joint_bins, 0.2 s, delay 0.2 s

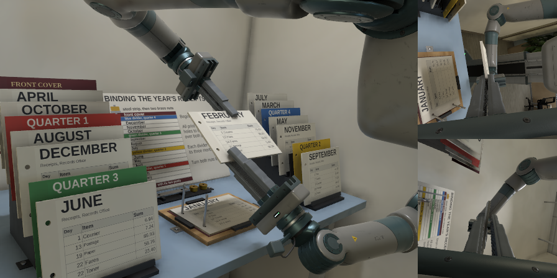R joints 10 15 -83 102 -117 -64 11, 395 108 188, 75 35 56, -57 -8 82, 14. L joints 92 18 -109 73 -31 93 -30, 511 30 259, -77 -28 -57, -57 -9 82, 4. Torso joints 744. Base. Camera -177 580 383, 80 -57 -21, -56 -82 10

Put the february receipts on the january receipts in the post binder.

128 128 128 128 128 128 128 0 128 128 128 128 128 128 128 0 128 128 128 128
